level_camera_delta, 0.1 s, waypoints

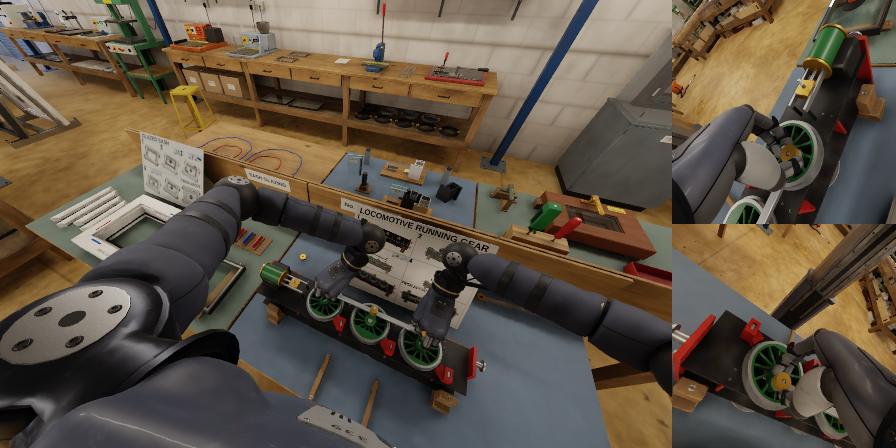R 235 613 179, 0 100 1, -48 0 -88, 13, tips 3 34 122, 24 58 124, 10 65 125, -10 40 59, -21 40 54. L -20 614 296, 0 100 0, 88 0 48, 13, tips 26 -35 123, 23 -66 125, 5 -59 123, -10 -40 59, -21 -40 53. Base. Camera 770, 0 74 67, 100 0 0

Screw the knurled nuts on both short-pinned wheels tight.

R497499502500502500488t521529488i497491496m496479490r500501498l500500499 L497500502500502500488t489467483i498524491m501510495r500499498l500499497 B500500501
